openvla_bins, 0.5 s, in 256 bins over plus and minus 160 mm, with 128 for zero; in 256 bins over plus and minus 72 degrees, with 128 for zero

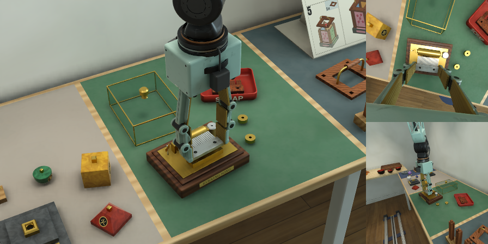R 45 39 1141, 4 76 65, 82 -40 41, 79. Camera 862, -4 -75 -66

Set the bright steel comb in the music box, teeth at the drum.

128 134 133 128 128 128 100
